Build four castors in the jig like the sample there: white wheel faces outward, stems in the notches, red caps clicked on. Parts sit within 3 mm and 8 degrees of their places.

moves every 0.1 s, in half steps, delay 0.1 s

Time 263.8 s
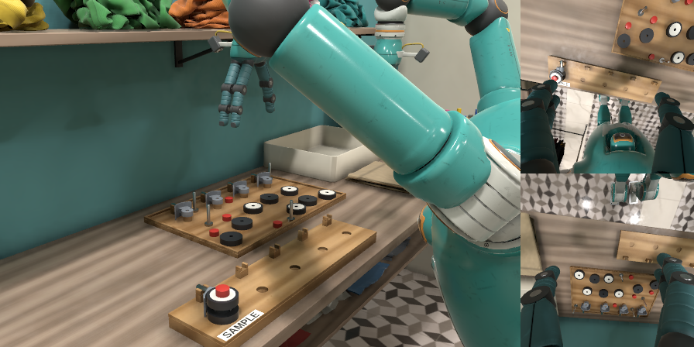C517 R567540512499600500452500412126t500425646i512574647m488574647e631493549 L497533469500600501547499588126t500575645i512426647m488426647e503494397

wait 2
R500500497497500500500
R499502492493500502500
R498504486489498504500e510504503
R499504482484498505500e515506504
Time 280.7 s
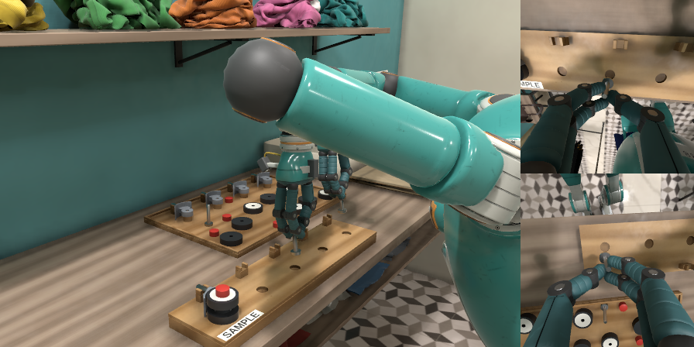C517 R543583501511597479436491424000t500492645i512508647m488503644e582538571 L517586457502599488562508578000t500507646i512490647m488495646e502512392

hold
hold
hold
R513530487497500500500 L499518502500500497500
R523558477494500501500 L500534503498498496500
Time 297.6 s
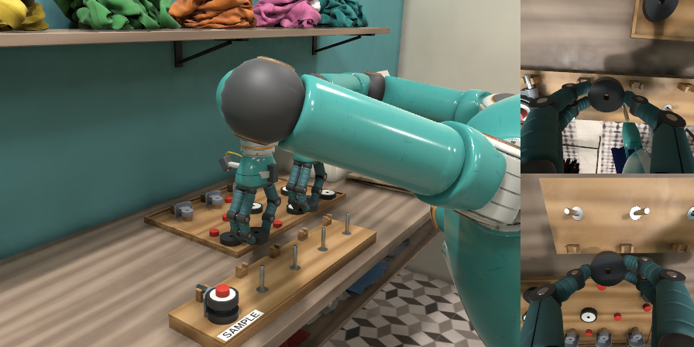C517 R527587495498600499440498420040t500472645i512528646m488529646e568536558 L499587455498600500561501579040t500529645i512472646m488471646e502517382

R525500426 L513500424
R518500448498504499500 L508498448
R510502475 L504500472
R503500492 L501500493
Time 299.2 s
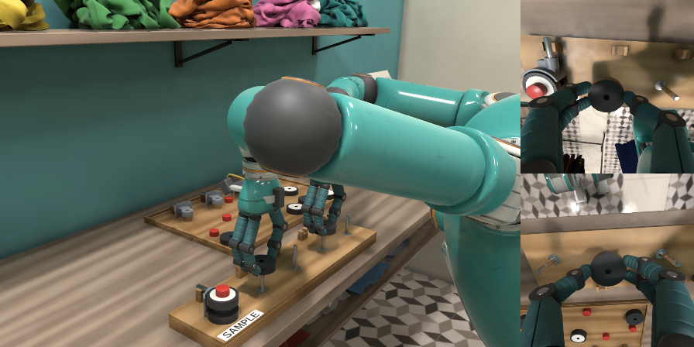C517 R533591477498600499436498423040t500472645i512528646m488529646e560536546 L501591437500600498561501579040t500529645i512472646m488471646e508520365

R500510500 L500510500
R500522500 L503522500
R500534500 L501534498
R500540500 L500540500
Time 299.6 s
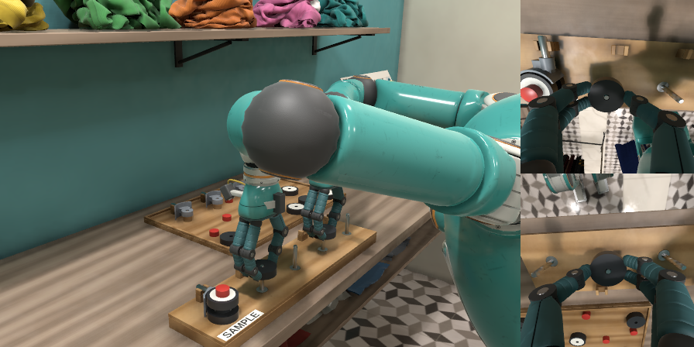C517 R533594477498600499436498423040t500472645i512528646m488529646e560538546 L501594437500600498561501579040t500529645i512472646m488471646e508520365

R501536498 L500536500
R501528498 L500528500
R500514500 L500514500
hold
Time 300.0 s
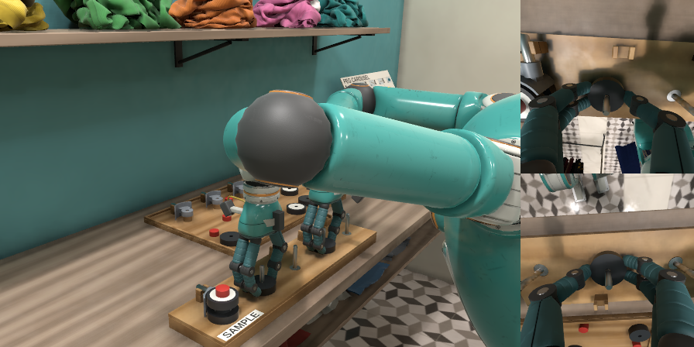C517 R533601477498600499436498423040t500472645i512528646m488529646e560542546 L501601437500600498561501579040t500529645i512472646m488471646e506523366

hold
Rt500507498i500495499m500494499 Lt500493498i500505499m500506499
R500498500t500499500i500499500m500499500 L500498500t500499500i500501500m500501500
Rt500498500i500501500m500501500 Lt500502500i500498500m500499500
R500496500t500498500i500503500m500503500 L500494500t500503500i500497500m500497500
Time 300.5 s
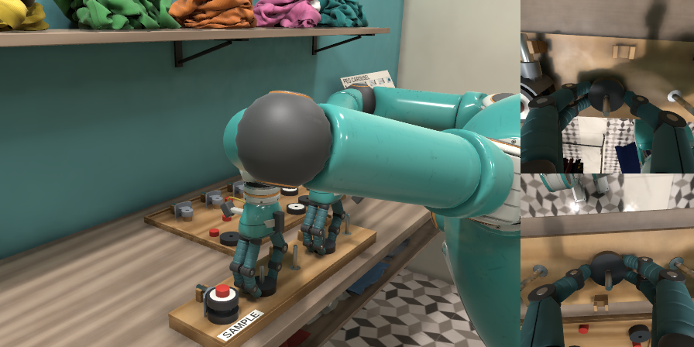C517 R533601477498600499436498423042t500470645i512528647m488529647e560543546 L501601437500600498561501579042t500530646i512471647m488471647e506523366

R500492500t500497500i500504500m500504500 L500476500t500503500i500496500m500496500
R500486500t500493500i500508500m500508500 L499458502500498500500t500507500i500493500m500492500
R500474500t500493500m500506500 L495450509500490500500m500494500e506478502
R500462503 L494450518500480500500
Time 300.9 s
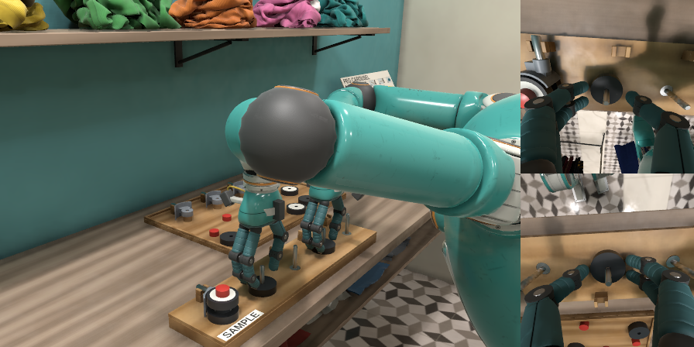C517 R533599476498600499436498423053t500465645i512534647m488535647e560542546 L501595437500600499560501580053t500535646i512466647m488465647e507522365

R499456512500502500500 L492462527500472500500
R499458524500506500500 L490480533500466500500t500501500
R499466540500510500500 L487490536499464502500i500499500
R499478550500514500500 L489494537499464502500
